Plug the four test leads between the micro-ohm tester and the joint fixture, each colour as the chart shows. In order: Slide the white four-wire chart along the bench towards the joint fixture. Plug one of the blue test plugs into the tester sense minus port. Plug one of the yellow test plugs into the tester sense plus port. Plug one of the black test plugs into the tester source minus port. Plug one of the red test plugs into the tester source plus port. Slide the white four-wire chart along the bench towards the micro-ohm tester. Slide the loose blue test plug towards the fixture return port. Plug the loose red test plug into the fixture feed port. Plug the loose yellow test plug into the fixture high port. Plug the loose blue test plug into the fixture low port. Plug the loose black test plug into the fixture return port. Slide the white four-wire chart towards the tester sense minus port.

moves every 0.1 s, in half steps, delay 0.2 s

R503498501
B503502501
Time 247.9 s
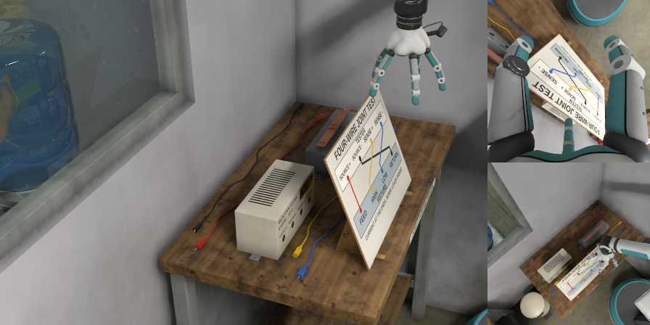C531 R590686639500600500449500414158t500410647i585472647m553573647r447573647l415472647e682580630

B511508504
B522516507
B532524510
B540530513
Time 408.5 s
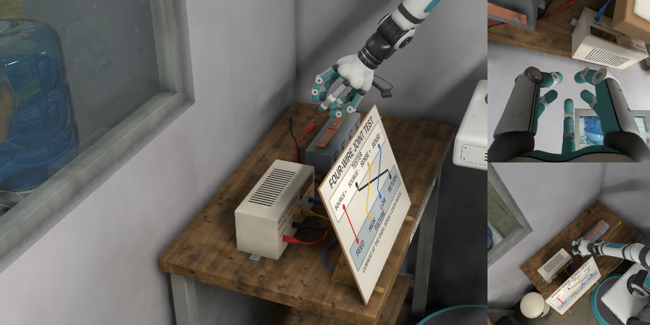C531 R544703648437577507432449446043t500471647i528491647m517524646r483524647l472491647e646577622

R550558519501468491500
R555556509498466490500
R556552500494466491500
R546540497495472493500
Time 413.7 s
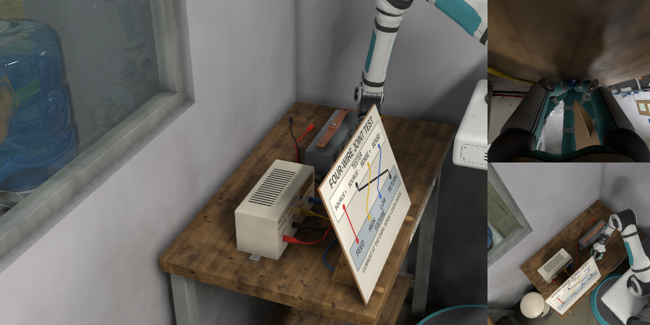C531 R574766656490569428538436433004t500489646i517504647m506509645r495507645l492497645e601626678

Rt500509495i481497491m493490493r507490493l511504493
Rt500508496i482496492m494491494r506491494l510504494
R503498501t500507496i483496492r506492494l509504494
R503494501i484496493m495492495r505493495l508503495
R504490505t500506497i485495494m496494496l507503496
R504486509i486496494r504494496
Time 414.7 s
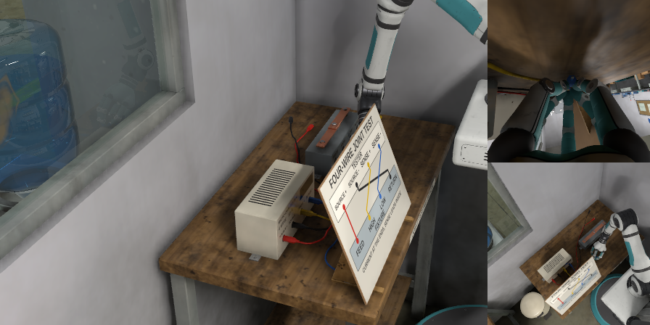C531 R575764658490569428538436433004t500489647i516502648m506507645r494507646l490496646e602624678

R503496507i490497496r503497498
hold
hold
hold
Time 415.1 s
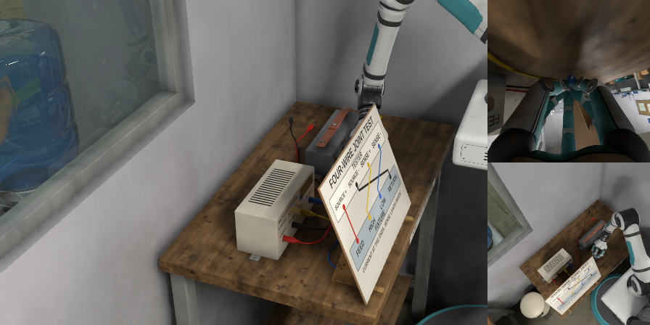C531 R575763661490569428538436433006t500488647i516500648m506508645r494508646l490496646e604624679

hold
hold
R501498497
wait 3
Rt500507496i486499493m496494496r505494495l508503495
Rt500510494i482500490m493491493r508490492l513505492
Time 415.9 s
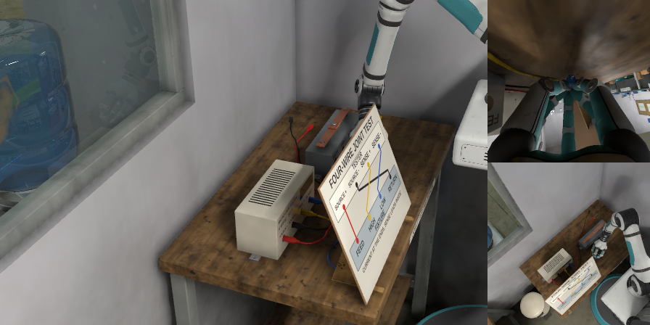C531 R575763661491569428538436433006t500488647i516500648m506508645r494508646l490496646e604624679

R506498504501502502500t500511494i481500490m493491493r508490492
R509498512500506500500
R512498519500508500500
R517500528500510500500
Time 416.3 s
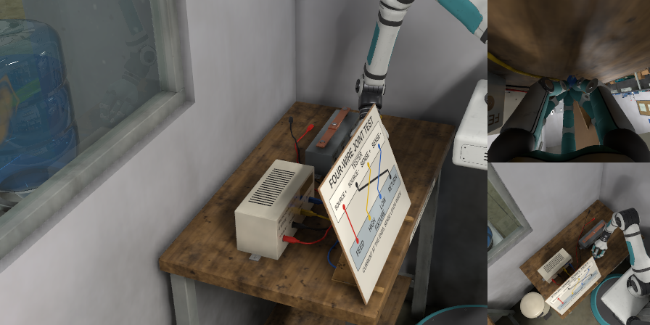C531 R576762662489569429537436433003t500489646i516501647m506507644r494507645l491496645e604623679

R523500536497512499500
R526500544497516499500
R529500551500518500500
R532500559500520500500
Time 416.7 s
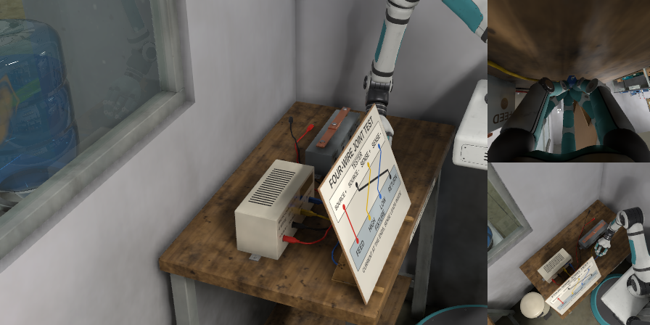C531 R580763670482568429530435430003t500489646i516501647m506507644r494507645l491496645e611624685

R535500562500520500500
R535502562500520500500
R535502562502520499500
R534500560502518499500
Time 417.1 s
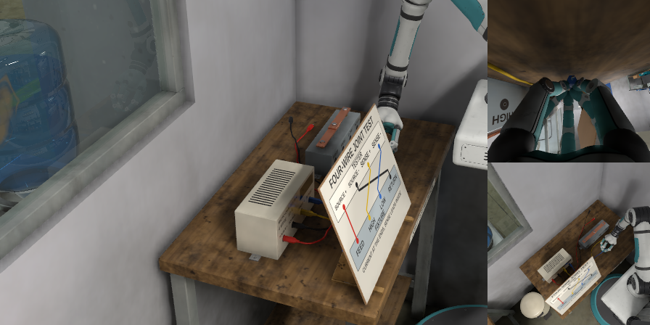C531 R587763683472568432519435427003t500489646i516501647m506507644r494507645l491496645e621626691

R533500556503516501500
R528500549503514501500
R525504542503510501500
R521508532502506499500
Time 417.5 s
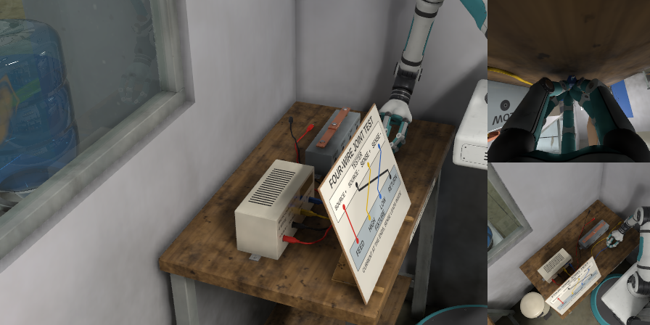C531 R593763694464569437510436424003t500489646i516501647m506507644r494507645l491496645e628627695

R515510522
R510510513
R507506508
Ri480499489m493490493r509489492l513505491
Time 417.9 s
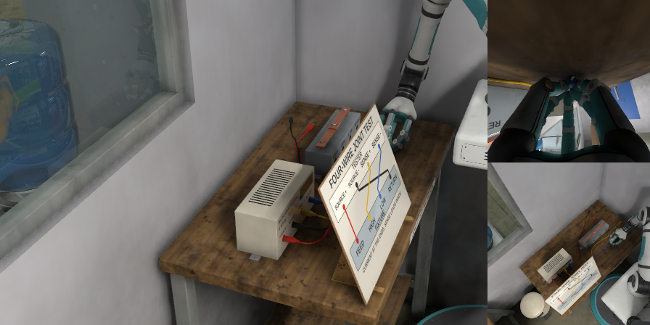C531 R597766702462569439507436423003t500490646i516502647m505507644r494507645l491496645e633630698

Rt500512493i478500487m491488491r510487490l516506489
Rt500514492i475501485m490486489r512484487l519507487
Rt500516490i472501482m488484486r513482485l521507485
R502498499t500516489i471502481m487482485r514481483l522508483
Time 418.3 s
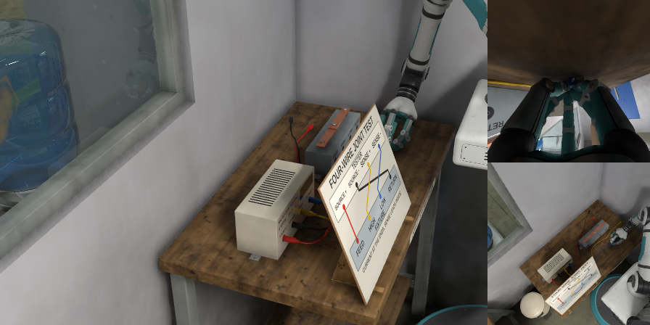C531 R597766702462569439507436423002t500490646i516503647m505507644r495507645l491497645e633631698

hold
Rr514482484
Rt500517489m488483485
R501498497
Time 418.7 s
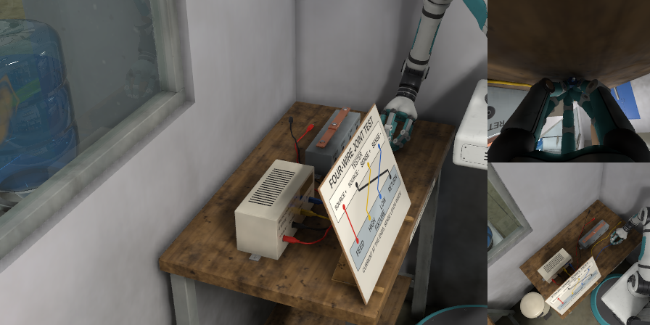C531 R597766702462569439507436423002t500490646i515503647m505506644r495506645l492496645e633630698

hold
Rr513482484l521508484
Rt500516489i472502481m489483485l520508484
Rr512482484
Rt500513490i477504483m492486487r510485486l516507486
Rt500500496i492499492m501498496r501498495l501503495
Rt500485500i509494499m512512502r491512501l484497501
Rt500482502i515492501m516517504r488517503l478495503
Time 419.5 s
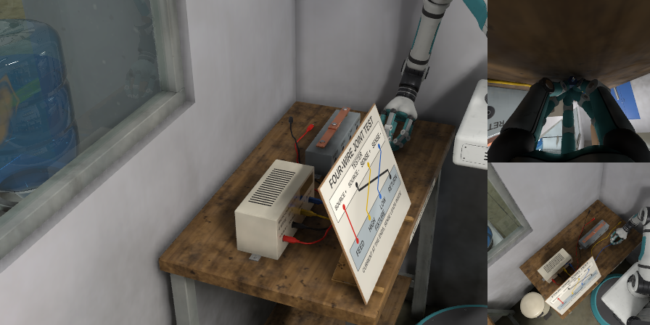C531 R597766702462569439507436423002t500489645i515503647m505506643r494506644l491496644e633630698

Rt500481502
Rt500484503i509491501m508509502l489497502
Rt500484504i503495501m502504501
Rt500485505i502495501m499501500r500502500l500500499
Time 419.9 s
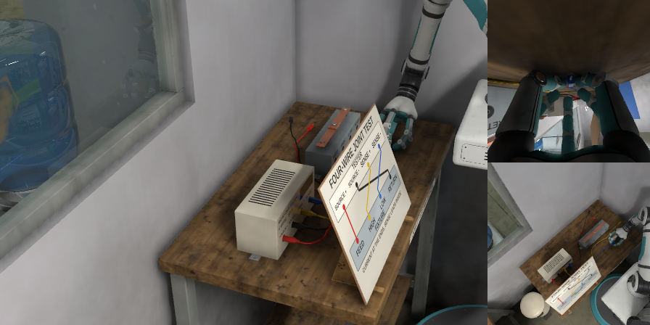C531 R597765702462569439507436423033t500479643i526496646m518520646r484519646l473492646e633630698

Rt500488504i501496500r501500499
R500508500t500496502i495499498m495495497r505495497l507502497
R499508498t500502500i489501495m492490494r508490494l512503495
Rt500506499i484503493m489486492r511486492l517505492
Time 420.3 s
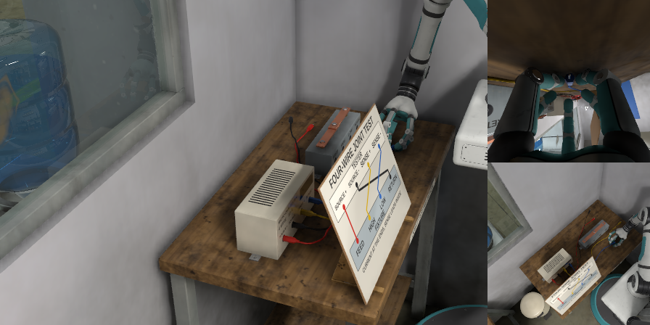C531 R598765702462569439507436423039t500476643i527494645m519523647r483523646l471491646e633630697

R498502494t500502500i489502495m493492495r507491495l511503495
R497498493i494500498m497497499r502497499l504501499
R497494493t500498502i499496501m501504503r497504503l497499503
R498492494t500497502i501496503m503505504r497504504l495498504
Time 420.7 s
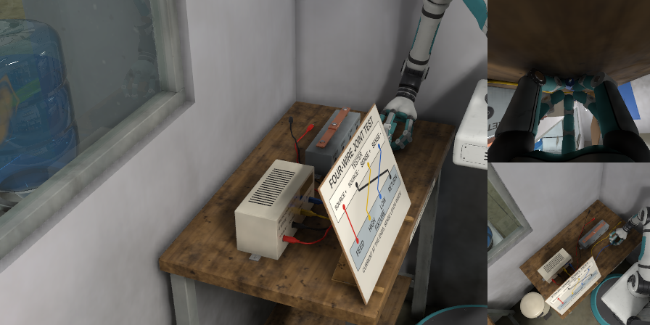C531 R597766702462569439507436423015t500480642i518498641m509511640r493510639l486496639e633630698

R499492496t500496502i503495503m504506504r496505504l493498504
R499490496t500498501
R499486496t500497501i504497501m503505502r495506502l495498502
R499480496t500498501i504498502m503504502r496506502l496499502
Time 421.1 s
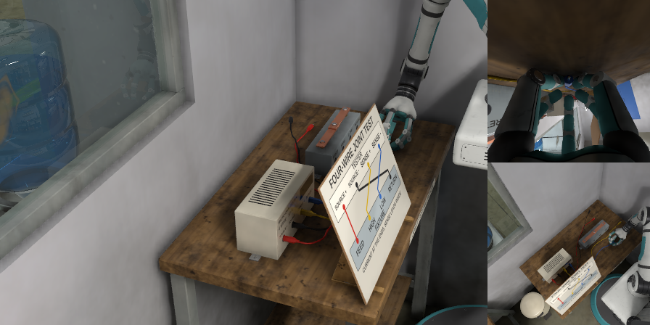C531 R596764701462569439507436423026t500475645i520495644m512516644r489515644l480494644e632629697

R500474496i504499501l496499501
R500468496t500497502i505498502m503504502r497505502l495498502
R501470497499504503500t500498501m502503501
R503480497497510503500l498499501
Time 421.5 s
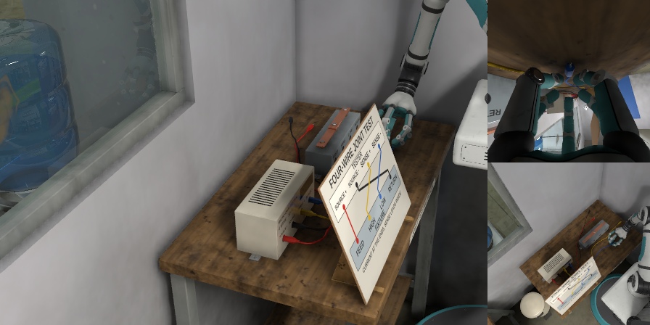C531 R596760701462569439507436423036t500473646i524492646m515521646r485521646l475492646e632626695

R503486497496516506500m501501500r499501500
R503484497495520509500
R502482499493526509500
R499480503494530511500
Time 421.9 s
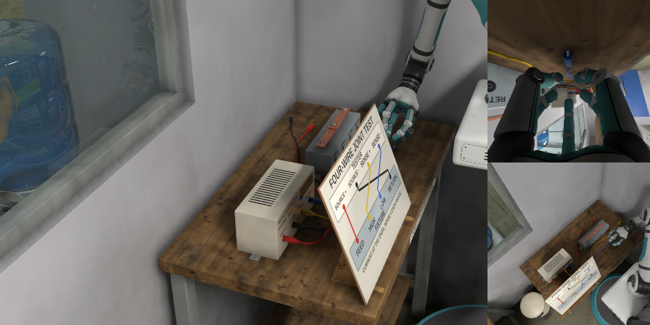C531 R596755700452566442501434425042t500471647i527491647m517523647r483524647l473491647e636622694

R494478502494532513500
R491476504494534513500
R487478505494536513500
R485478506494536513500
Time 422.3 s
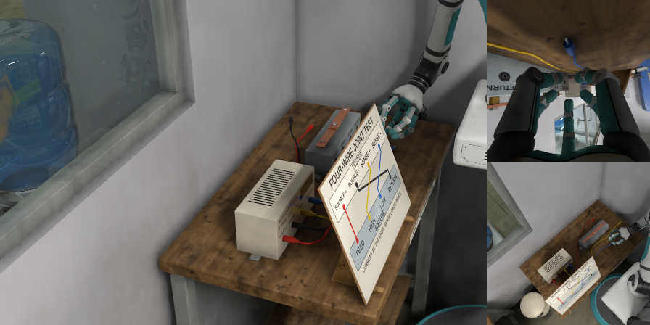C531 R594751702434558453489430429042t500471647i528491647m517523647r483524647l473491647e642619694

R483478507494534511500
R481476507495534510500
R478476509498536511500
R475474512498536511500
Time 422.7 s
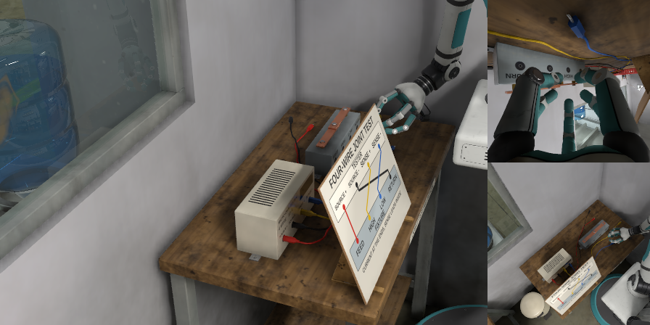C531 R590746704419551470478426436042t500471647i528491647m517523647r483524647l473491647e644617693

R471474514499536509500
R468472512501536508500
R465470514503536507500
R462468517505536507500
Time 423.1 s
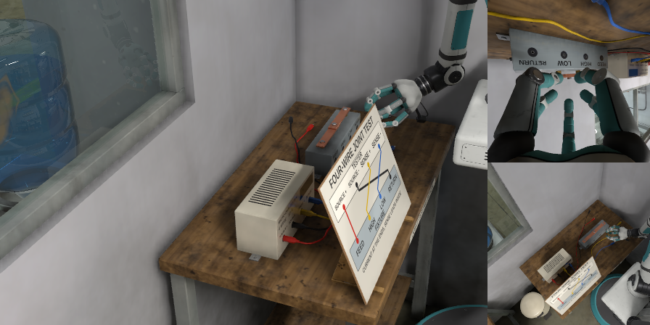C531 R584741708411545490468424443042t500471647i528491647m517523647r483524647l473491647e644614691

R460466520507536506500
R458466519509536505500
R456464519512536504500
R455464522513536501500
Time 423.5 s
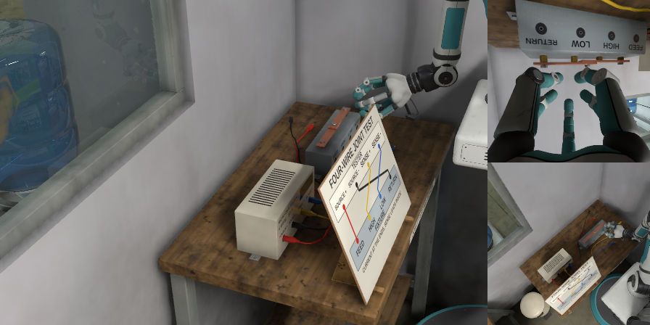C531 R575734713410541516457425451042t500471647i528491647m517523647r483524647l473491647e638609685

R452466525513534501500
R451468528516534502500
R451470528518534502500
R450470530516534502500
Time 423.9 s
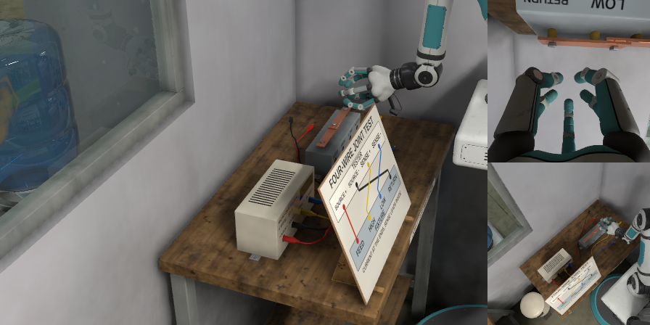C531 R565727719417537543445429456042t500471647i528491647m517523647r483524647l473491647e627604677

R450472532516534502500
R450476532514536503500
R450478532513536506500
R452482532513536506500
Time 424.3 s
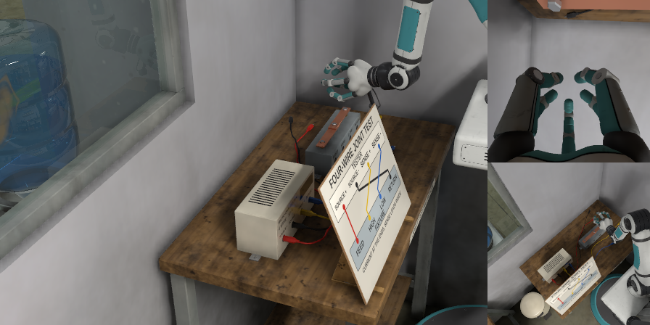C531 R555720727431530566436433463042t500471647i528491647m517523647r483524647l473491647e615603668

R456486530511536506500
R462492528507536506500
R466498524505538507500
R472504522503538507500
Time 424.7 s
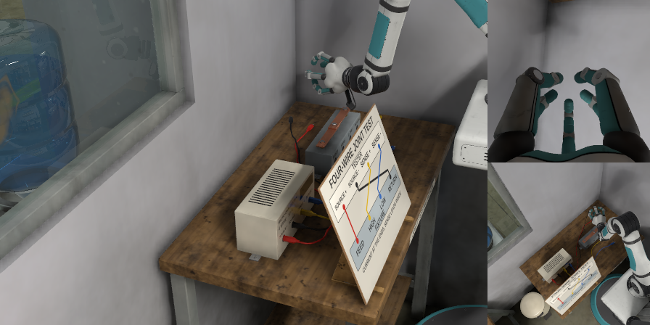C531 R545717735450521584430433475042t500471647i528491647m517523647r483524647l473491647e603607662

R479512517501536508500
R484514515497536508500
R488518513495536509500
R492522512495536509500
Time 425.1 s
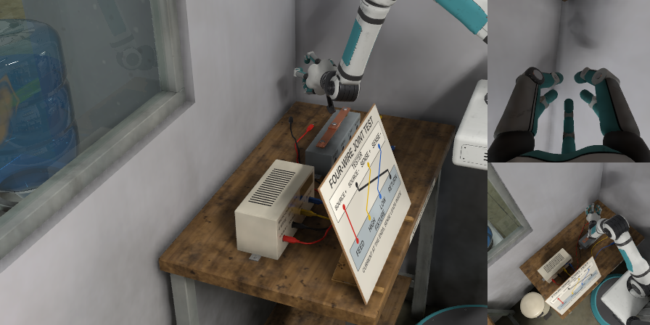C531 R540719740474518595430429494042t500471647i528491647m517523647r483524647l473491647e593614658

R497526508493534509500
R500526506491532510500
R501522504492526507500
hold
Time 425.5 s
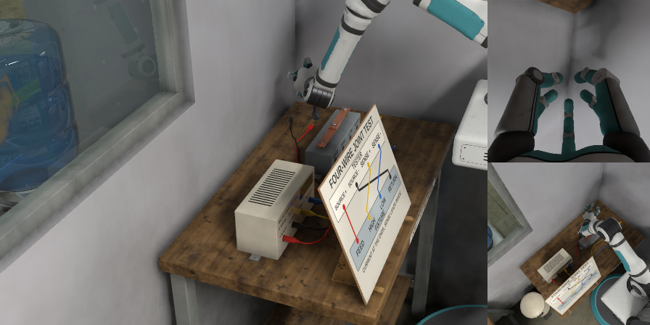C531 R539724742498522598436425515042t500471647i528491647m517523647r483524647l473491647e586622656

hold
hold
hold
hold
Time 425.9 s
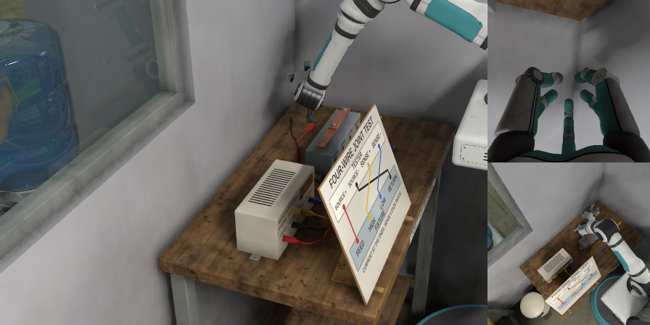C531 R539727742506524597439424522042t500471647i528491647m517523647r483524647l473491647e584625656

hold
R503498503
hold
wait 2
R504512500495514504500
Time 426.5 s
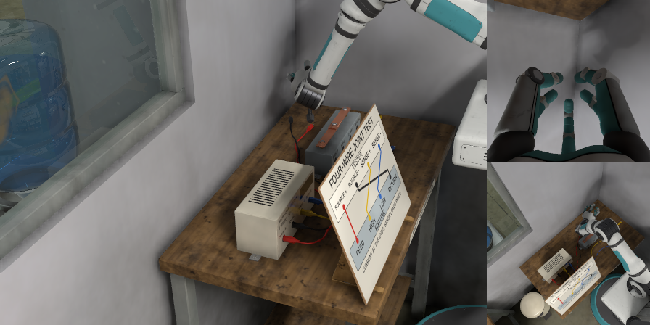C531 R539727742505524597439424522042t500471647i528491647m517523647r483524647l473491647e584625656

R505528502491526510500
R505534502487530511500
R505532502487528511500
R507528502487528511500
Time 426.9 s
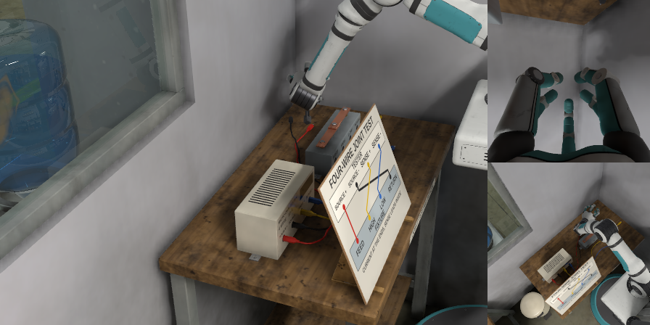C531 R540730743514528595444423531042t500471647i528491647m517523647r483524647l473491647e582628656

R508528503485528512500
R505528502485526512500
R505528502485524512500
R507526502485524512500
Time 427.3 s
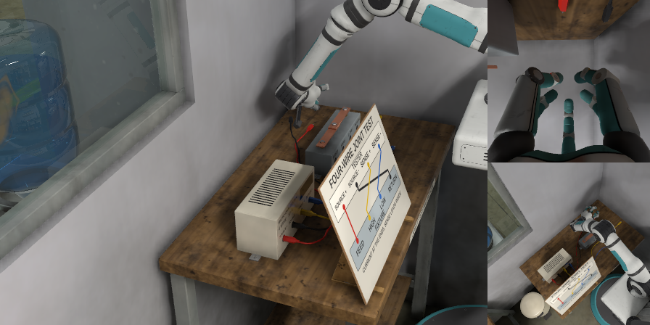C531 R541737743531539587460422549042t500471647i528491647m517523647r483524647l473491647e580635658

R506522504486524514500
R505518502489518511500
R504512500492512507500
hold
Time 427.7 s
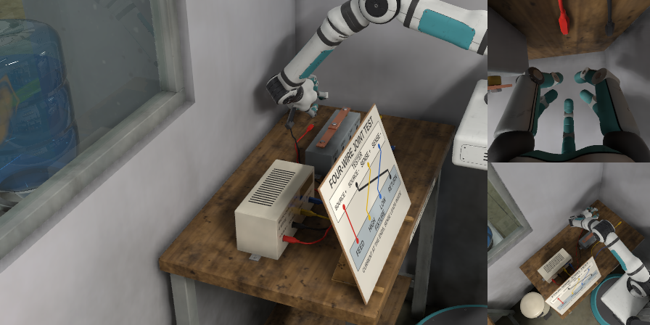C531 R543744743542551576478425562042t500471647i528491647m517523647r483524647l473491647e580640660

R503500501
hold
hold
hold
hold
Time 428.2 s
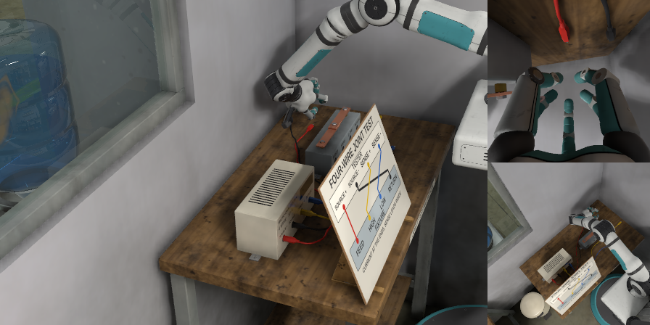C531 R543746743544554571483427566042t500471647i528491647m517523647r483524647l473491647e580641661

hold
hold
hold
hold
hold
hold
hold
hold
R503500501498502501500
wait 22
R502500499
hold
R502498499501502502500
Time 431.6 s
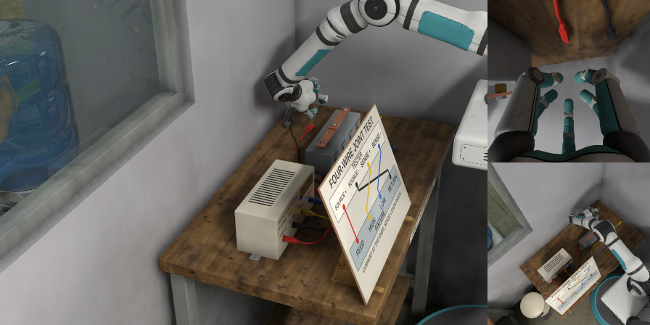C531 R543746743544555571484427567042t500471647i528491647m517523647r483524647l473491647e580641662

hold
hold
hold
hold
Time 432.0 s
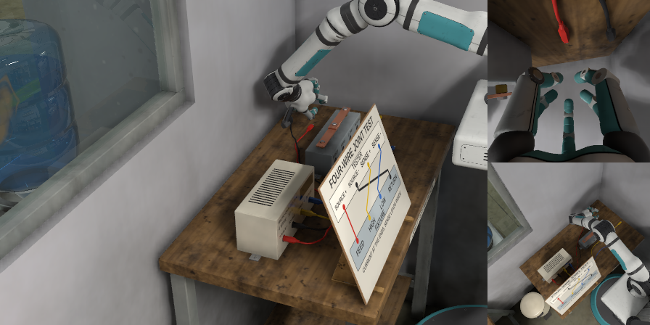C531 R543746743545555570485427567042t500471647i528491647m517523647r483524647l473491647e580642662

hold
hold
R503500501
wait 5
R502498499498500501500
hold
hold
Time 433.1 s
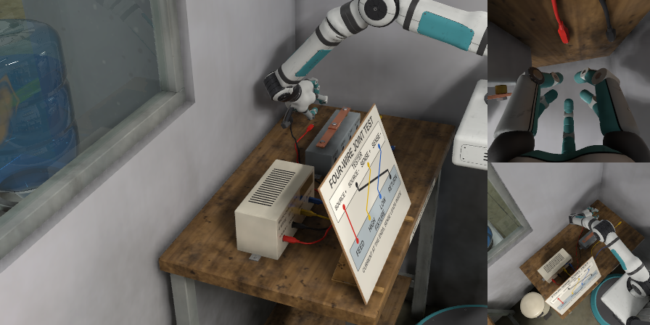C531 R543746743545556570485427567042t500471647i528491647m517523647r483524647l473491647e580642662

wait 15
R504500500
hold
R502498499500502500500
hold
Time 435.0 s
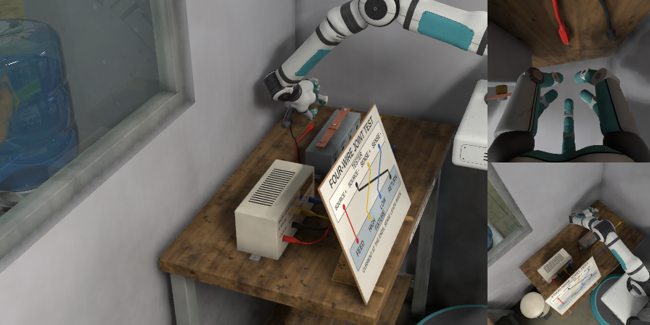C531 R543746743544556570485427567042t500471647i528491647m517523647r483524647l473491647e580641662

hold
R503498501
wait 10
R502500499499500503500
hold
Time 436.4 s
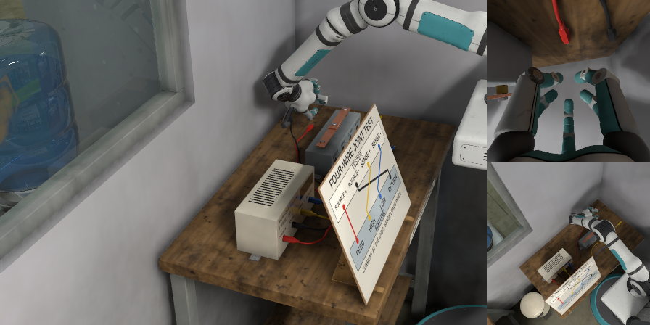C531 R543746743545556570486427567042t500471647i528491647m517523647r483524647l473491647e580642662

R503502501497504503500
R503508501493510505500
R505514502490514508500
R505518502489516511500
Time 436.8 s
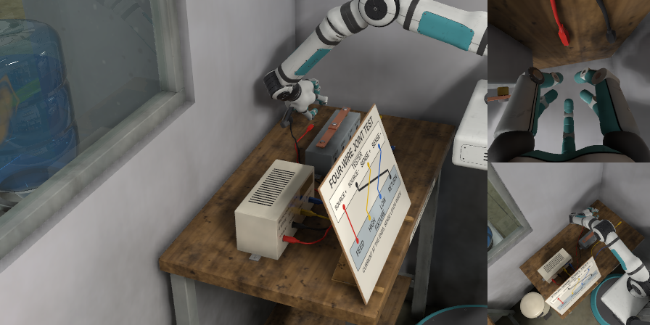C531 R543748743546559566490429570042t500471647i528491647m517523647r483524647l473491647e580643663

R503516501489514511500
R503512501490512508500
R503508501494510507500
R503506501496508506500
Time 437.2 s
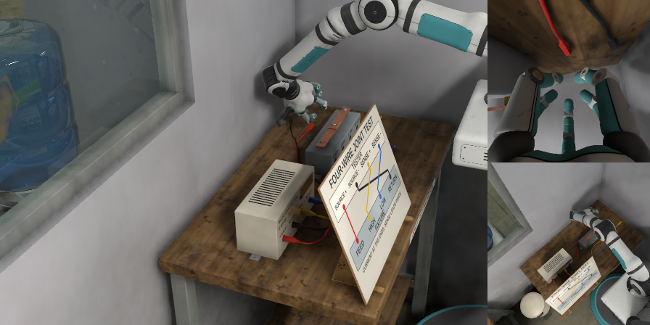C531 R543751743548566558502434575042t500471647i528491647m517523647r483524647l473491647e581645665

R502504499
hold
hold
hold
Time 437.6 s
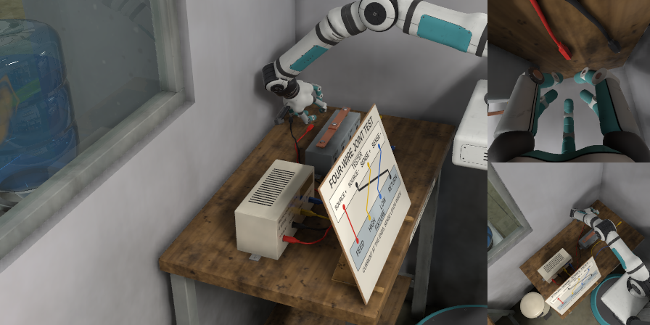C531 R543753743548569554507436576042t500471647i528491647m517523647r483524647l473491647e581646666

R501512497497498499500
R500526496
R500538494497498499500
R500540494499498498500
R500532496499498498500
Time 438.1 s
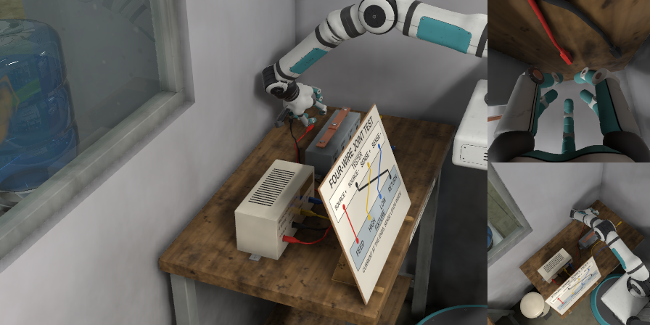C531 R543757743548569553506437577042t500471647i528491647m517523647r483524647l473491647e580651666

R501522497
R501512497
R501508497t500502500i498501500m499499500r501499500l502501500
R499506498t500504501i494502500m497496500r503496500l505502500
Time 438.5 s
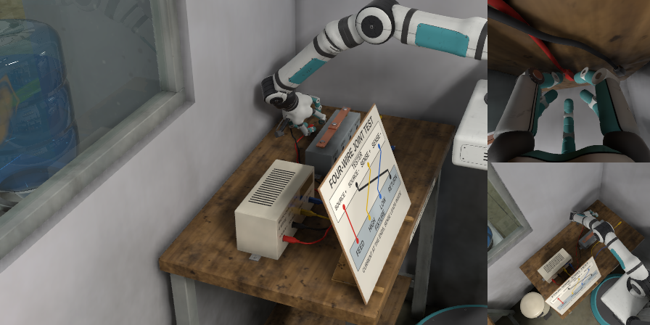C531 R543763742549569553504437578042t500471647i528491647m517523647r483524647l473491647e579655666

R499506498t500507501i491503500m495493500r505493500l508503500
R499506498t500508501m493491500r506491500l510503500
Rt500509501i501499500m493490500r507490500l511504500
R502504499t500505500i502497499r507491500l506502500
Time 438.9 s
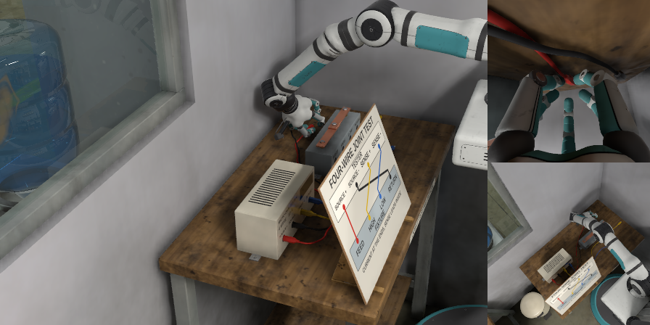C531 R542765741549569553504437578032t500478646i524493647m515520647r485521647l477493647e579657666

R499504498t500507499r504495499l506502499
R499504498t500505498i492498498m497495497r503496497l506502497
R499504498t500507496i488499496m495494495r504494495l509503495
R499506498t500507496i487499496m495493495r504494496l508503495
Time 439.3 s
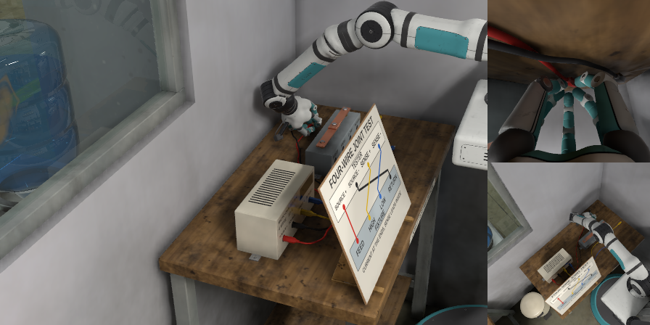C531 R542765741549569553504437578011t500486647i524497646m508511647r493510647l487496647e579658666

R501506497t500507496i487499495m495493495r504494496l508503495
R501504497t500507496i487498495m496492495r505493495l508503495
R501504497t500508496i486498495m495491495r506493495l509503495
Rt500509495i485498494m495490494r506492494l510504494
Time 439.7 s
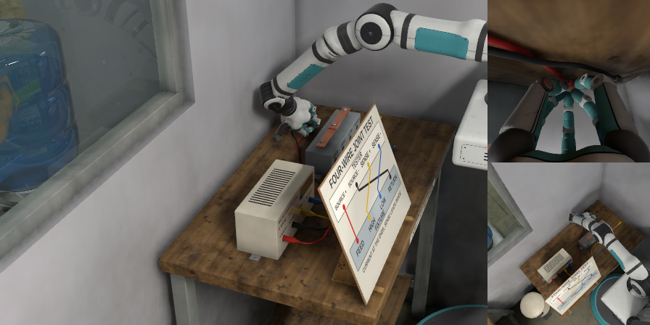C531 R541766741549569554504437577007t500488646i522499646m505510645r494509645l490497645e578658665

Ri484498493m494489493r507491493l511504493
Rt500510494i483499492m494488492l512504492
Ri483499492m493488492r508490492l513505492
R504500499t500511493i482499491m493487491r509489491l514505491
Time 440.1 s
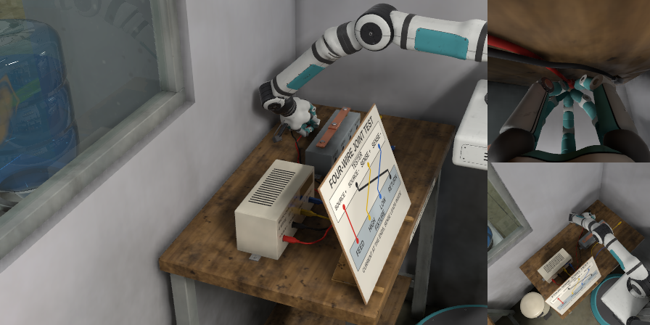C531 R541766740549569554504437577005t500489646i520500646m505509645r494508644l491497644e578659665

R504494499t500512493i481499490m492487491r510488491l515505490
R504484499t500512493i480500489m491486490r510487490l515506489
R503474501t500513492i479501488m490487489r510487489l516506488
R503466501t500513492i480501489m491489491r510487489l516506489
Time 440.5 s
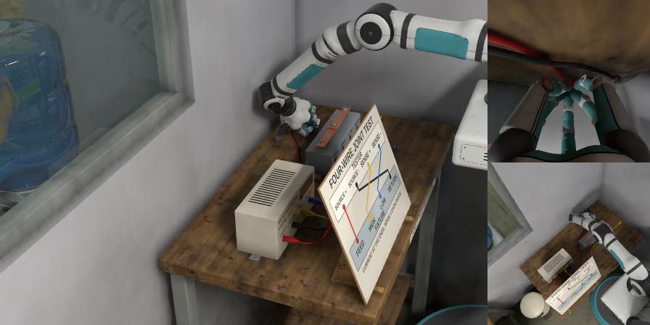C531 R541766740549569554504437577003t500490645i519500645m505507644r494507644l492497644e578658665

R503462501
R502460499m492493493
R502462499
R503472501
